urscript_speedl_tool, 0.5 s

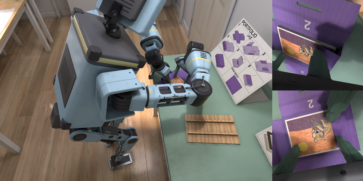R 216 884 788, -29 94 -19, -56 -1 83, 80. L 144 889 792, 45 89 0, -53 27 80, 0. Base. Camera 918, -5 78 62, 100 6 0

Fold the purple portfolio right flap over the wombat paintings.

speedl(in_tool([0.032, -0.125, -0.085, -0.29, -0.12, -0.11]), a=5) # right
rq_move(102) # right
speedl(in_tool([0.000, 0.000, 0.000, 0.00, 0.00, 0.00]), a=5) # left
rq_move(255) # left
set_base([0.000, 0.000, 0.000])
